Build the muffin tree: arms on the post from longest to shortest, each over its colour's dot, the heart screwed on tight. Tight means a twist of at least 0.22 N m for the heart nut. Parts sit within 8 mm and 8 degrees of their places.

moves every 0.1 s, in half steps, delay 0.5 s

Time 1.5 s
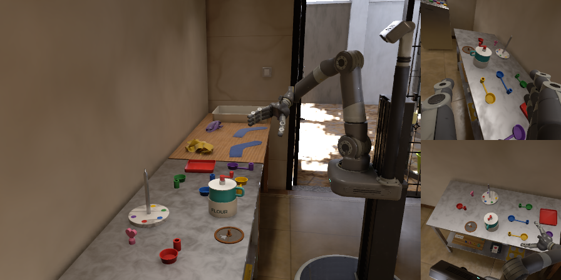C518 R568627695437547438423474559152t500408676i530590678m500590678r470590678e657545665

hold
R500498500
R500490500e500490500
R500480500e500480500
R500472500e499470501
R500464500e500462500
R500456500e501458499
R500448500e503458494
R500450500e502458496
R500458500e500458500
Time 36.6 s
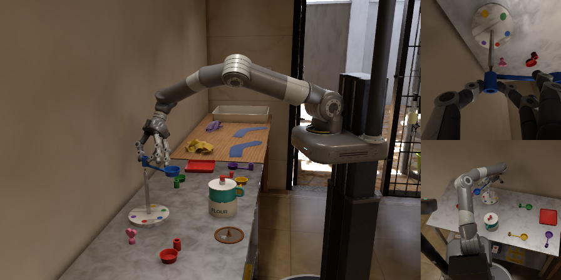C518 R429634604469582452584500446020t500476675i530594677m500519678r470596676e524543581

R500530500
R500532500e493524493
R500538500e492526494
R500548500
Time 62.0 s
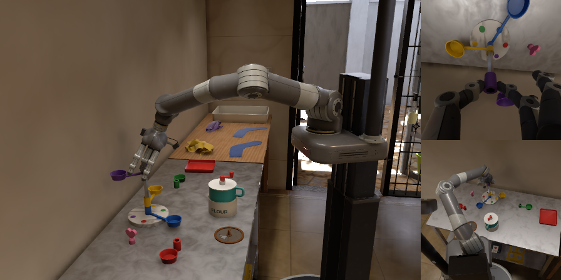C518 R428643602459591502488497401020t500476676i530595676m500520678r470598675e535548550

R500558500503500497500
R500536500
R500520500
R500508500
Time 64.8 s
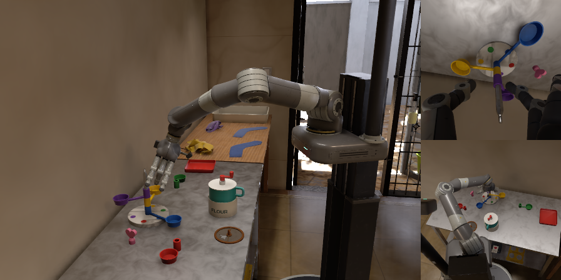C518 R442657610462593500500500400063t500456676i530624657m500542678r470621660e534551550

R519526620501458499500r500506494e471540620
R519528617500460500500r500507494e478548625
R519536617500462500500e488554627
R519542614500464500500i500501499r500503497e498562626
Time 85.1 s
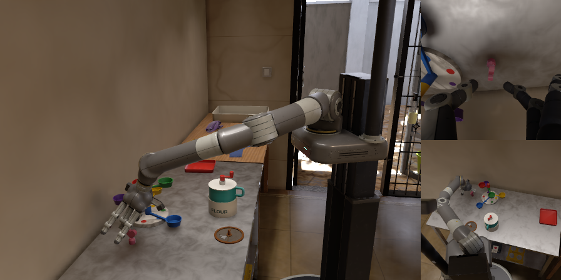C518 R420681553462591517459500409054t500461676i530624658m500538678r470625657e540586535

Rt500502499m500497499r500499501
Rt500509497i500499500m500486495r500495504
Rt500502500i500502498m500499500r500499500
Rt500508498i500501499m500488496r500497502
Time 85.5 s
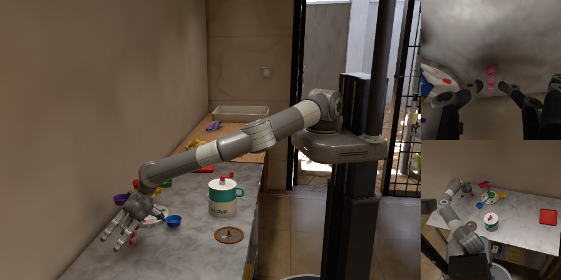C518 R420690554462590519454500411027t500473676i530623659m500524678r470625657e539593537

Rt500514495i500499500m500479491r500494505
Rt500518492i500495504m500472486
Rt500516493i500493506m500476488r500492506
Rt500515494i500494504m500478490r500492506
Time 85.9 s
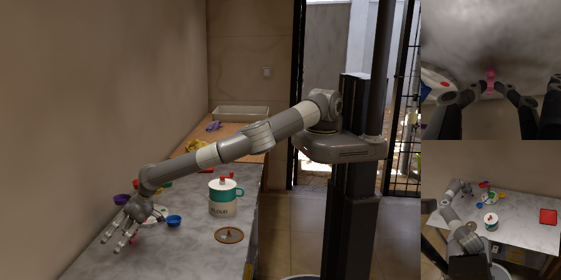C518 R420692554462590519454500411009t500481675i530621661m500513676r470622659e538594538

R500496500t500512495i500496503m500481491r500492505
R501478501i500496502m500482492r500492505
R504454502500498500500t500511496i500495503m500483492r500492505
R514424504500494500500i500496502m500483493r500492505
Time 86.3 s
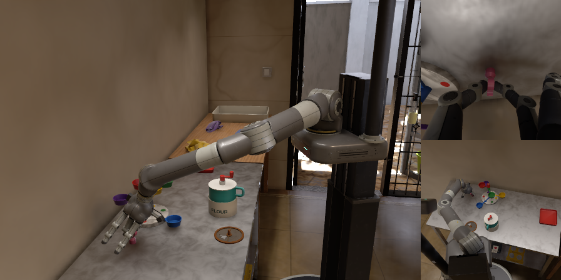C518 R420692554462590519454500411006t500483675i530615666m500512677r470617663e539594538

R528404510500490500500t500510496i500494503m500484493r500492505
R546398518501484499500i500494503r500491504
R561406526501476499500i500494503e550404460
R568414533501470499500t500509497i500494503m500485494r500495502e551402470
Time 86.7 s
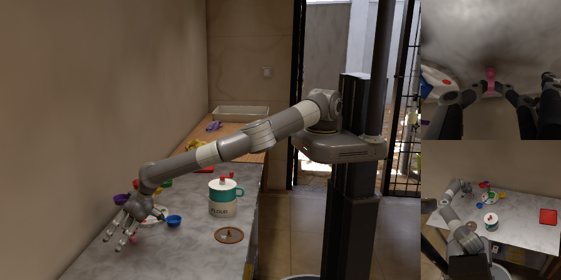C518 R420689554462590519455500411006t500483675i530609670m500513677r470608669e539593537

R570422539501466499500i500495502e543402485
R563424549501460499500i500495502e530414500
R548418559501454499500e512420519
R525412569501450499500m500486494
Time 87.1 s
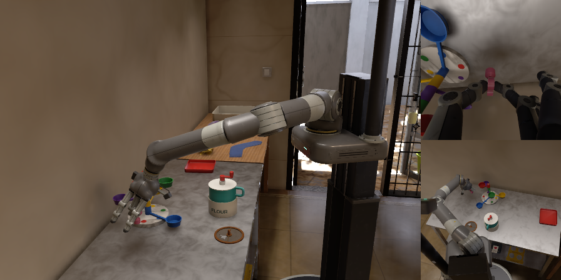C518 R427668557460590515464499407006t500483675i530602673m500513677r470598675e545576529

R501410579500444497500t500508497m500487494
R474414585500444497500
R446424586500450500500m500487495
R433444584500458500500e422492602
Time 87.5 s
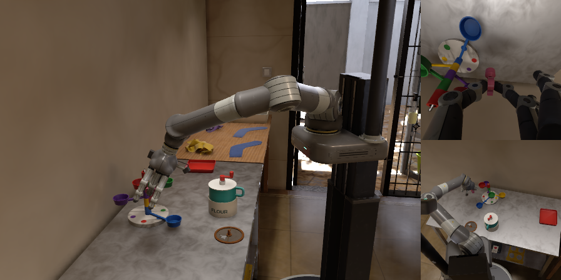C518 R442651566457590503492500400007t500483675i530596676m500513677r470595676e555555525

R438470583500466500500
R454496574500476500500m500488495
R476512560500488500500
R495520539t500507497
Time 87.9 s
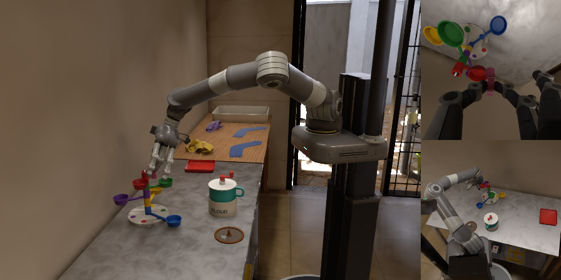C518 R440632582459590486533500406007t500483675i530595676m500513677r470595676e549538539

R500516521
R501508510
hold
hold
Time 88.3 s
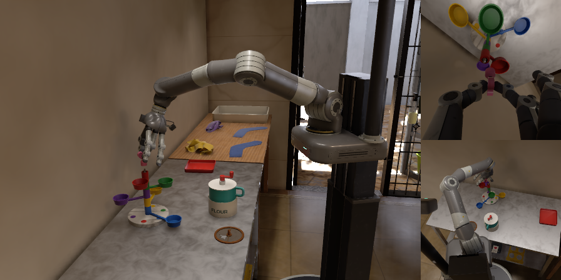C518 R428627599464591477554500416007t500483675i530595676m500513677r470595676e534539560

hold
hold
R500500500
R500502500499498499500
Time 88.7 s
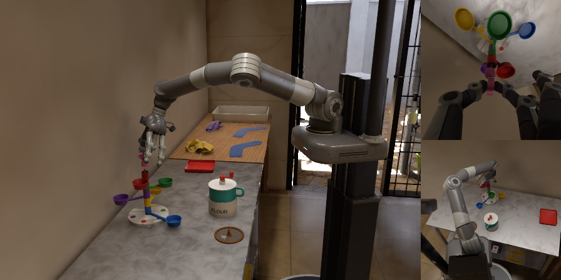C518 R428630603464591477554500416007t500483675i530595676m500513677r470595676e531541564

R499504499497498497500
R497508497494500497500
R497508497494500497500
R499508499497500497500
R500510500
R500510500499500499500
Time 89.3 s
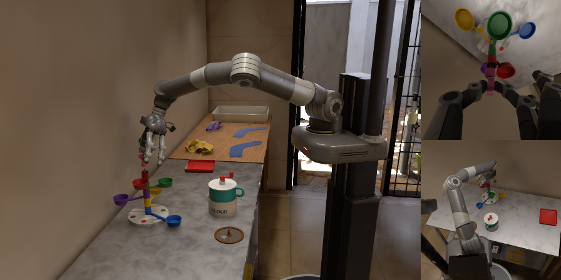C518 R428630603465591477555500416007t500483675i530595676m500513677r470595676e530541565

R500510500
R500510500
R501508499
R500508500
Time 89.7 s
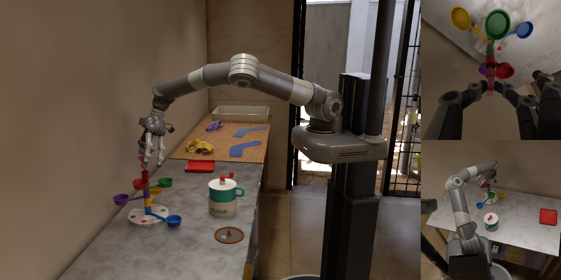C518 R427632603467591474555496416007t500483675i530595676m500513677r470595676e529542567

R500508500
R500506500
R500500500t500508497m500486494
hold
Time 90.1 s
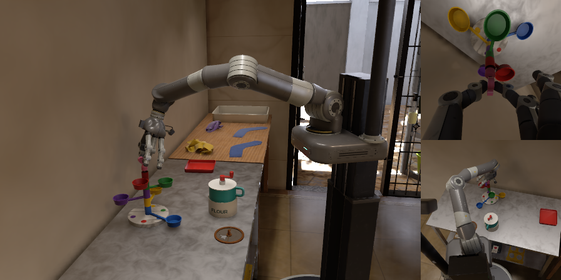C518 R427634603468591473555495416007t500483675i530595676m500513677r470595676e528543568

hold
hold
hold
hold
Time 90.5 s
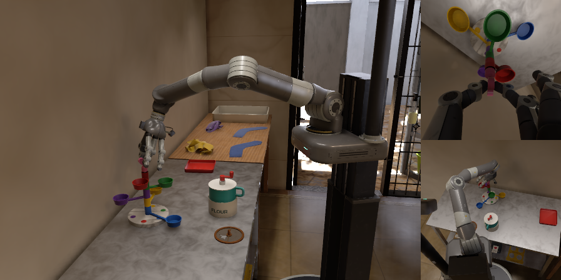C518 R428635603467591473555495416007t500483675i530595676m500513677r470595676e528543567

R500502500500514500500
R500502500500530500500
R501502499500540500500
R500502497500546500500
R500502497500550500500
R500502497501554501500
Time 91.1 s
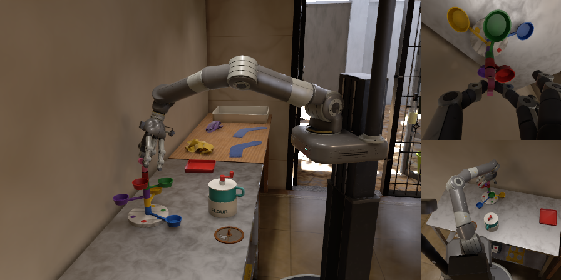C518 R428635603468591474555495416007t500483675i530595676m500513677r470595676e528543567

R499502496503556500500e521522446
R499502496501554499500
R499502496500552500500
R497502497500548500500
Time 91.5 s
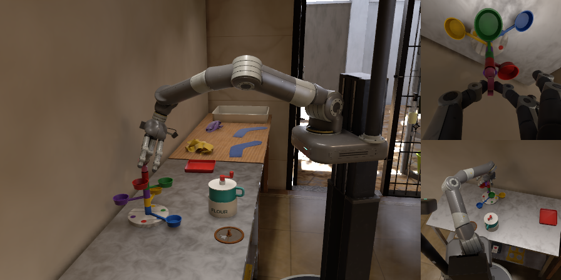C518 R428635602461591483529495404007t500483675i530595676m500513677r470595676e532543560

R497502497500542500500
R499502499500534500500
R499502499500518500500
hold
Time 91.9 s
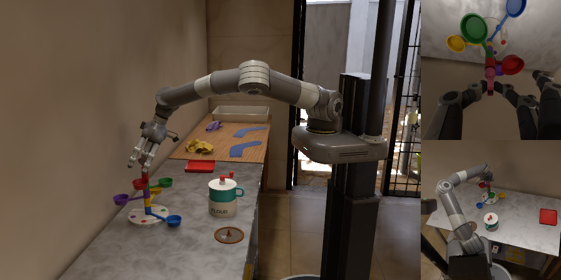C518 R428635602458591501488495401006t500483675i530595676m500513677r470595676e536546550

hold
Rt500506498m500489495
R497500500500500497500t500502499m500496498
R496498498496500487500t500499500m500501500
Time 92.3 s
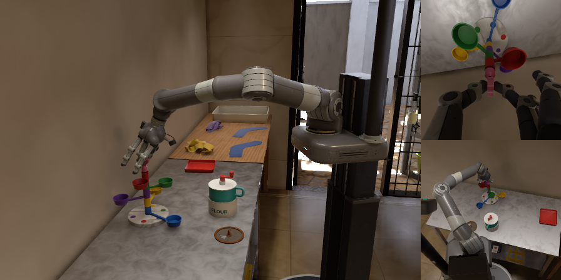C518 R427635602460591514457495410007t500483675i530595676m500513677r470595676e538550544

R493494498491500478500t500498500m500502500
R490494495486498470500t500497500m500504500
R488496492486498464500t500497499m500505500
R488496492486498464500t500489500i500514493m500514501r500514493
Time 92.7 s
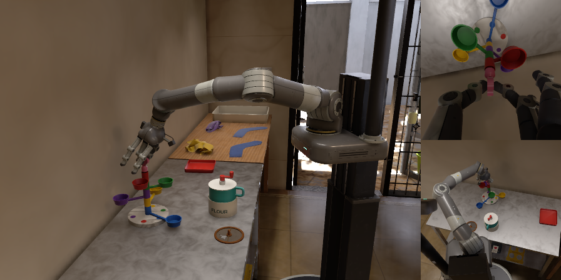C518 R427635602461591515455495411007t500482675i530595676m500513677r470595676e538551544

R488498489486500470500t500479499i500520489m500521501r500517491
R496498487489498475500t500474499i500522486m500522501r500517490
R518496481494488487500t500476498i500515489m500516500r500516489
R531494469497482497500t500493500i500511491r500514490
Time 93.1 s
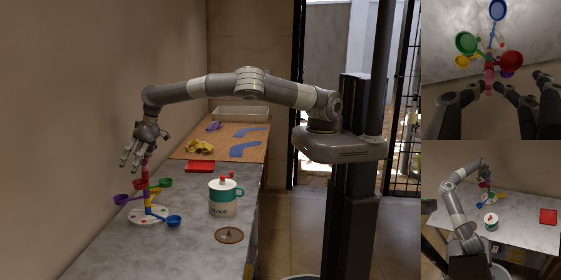C518 R426635601478597508454498411014t500477676i530595676m500515677r470595676e532551553

R527494452500480500500t500502500i500507494r500511492
R507498445500478500500t500507501i500505496r500506495
R484500455499476499500
R469500466499476499500t500505500
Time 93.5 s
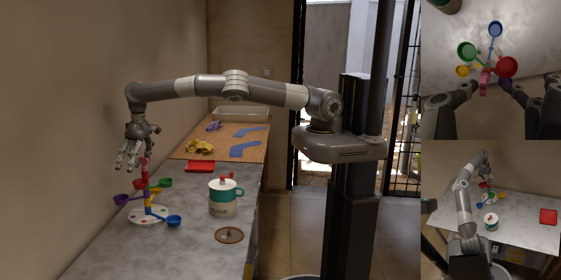C518 R426634598499600501456500410056t500457676i530615665m500536678r470611667e522555573

R460500485500476500500t500505500r500502498
R459502508500474500500t500505500
R468502534500472500500
R486502550499472501500
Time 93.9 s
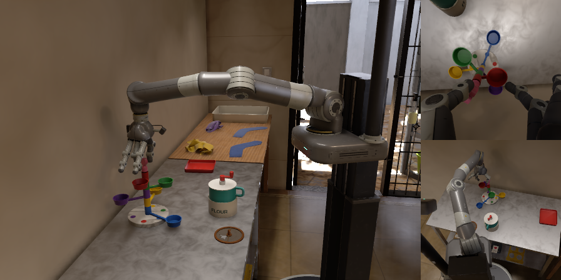C518 R429633588499600500471500404066t500452676i530624657m500541678r470623658e525552566

R510502556499472501500t500499500
R530500551500472500500t500497500r500503497
R549500537500470500500t500496500
R561500517500470500500t500496500
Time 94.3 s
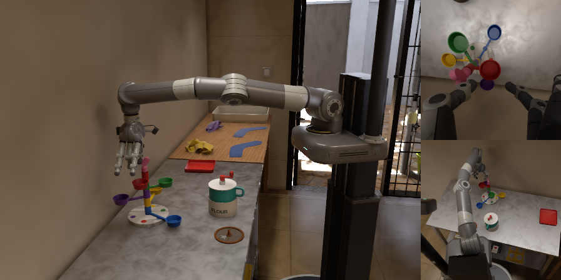C518 R421633586500600501491501400059t500459676i530625657m500541678r470623659e520559575

R564498493501470499500t500496500
R555498475501468499500
R536500459501468499500e528486448
R515502451501468499500
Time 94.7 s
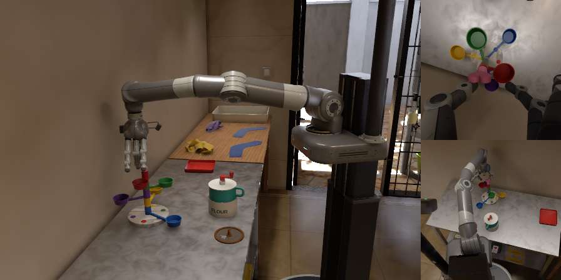C518 R424634597500600500513500401059t500459676i530625657m500541678r470623659e520557577

R492502456501466499500t500502500
R472500469500466500500t500503500
R459500491500466500500t500503500
R457502515500464500500t500502500
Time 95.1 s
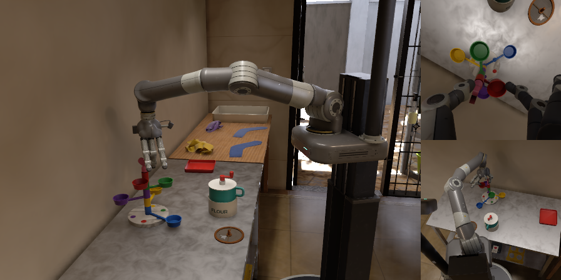C518 R437634595499600500537500407064t500454676i530625657m500541678r470622659e528547564

R464502541500464500500
R480502558500464500500
R504500567500464500500t500498501
R524500562499464501500t500497501
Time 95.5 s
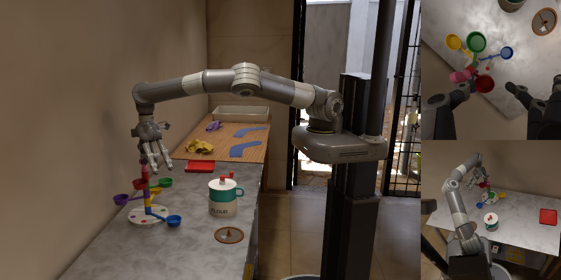C518 R435634587500600500559500419062t500456676i530625657m500541678r470622659e529548560

R544498549500464500500
R555498531500464500500t500498500
R556500506500464500500
R549500486501464499500
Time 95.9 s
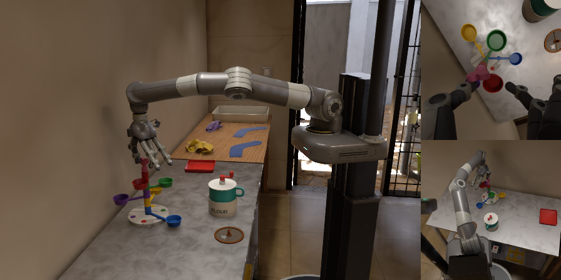C518 R429634596500600501579500439059t500459676i530625657m500541678r470622659e524553569

R530500468501462499500t500502499
R508500461501462499500t500503499
R483500464501462499500t500503499
R465502473500462500500t500502500
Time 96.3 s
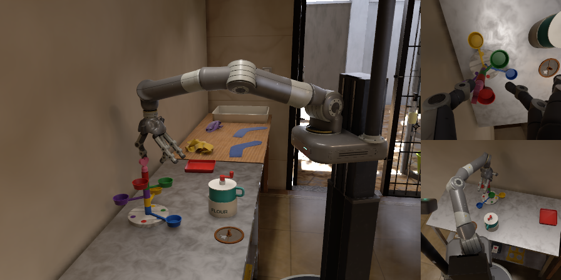C518 R439634605499600500593500463064t500454677i530625657m500541678r470622659e527547567

R448502493500462500500
R444502518500462500500
R452502543499462499500t500498500
R466500558499464501500t500497500
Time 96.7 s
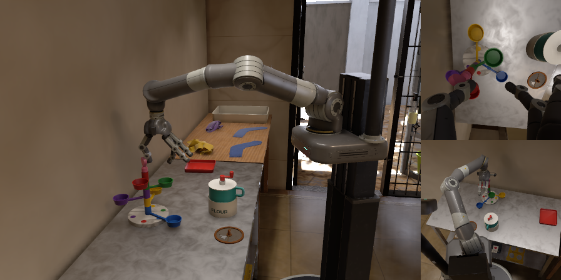C518 R444634599500600500600500491062t500456676i530625657m500541678r470622659e532543559

R488500565499464501500
R509500564500464500500t500497501
R528500552500464500500
R541498533500466500500
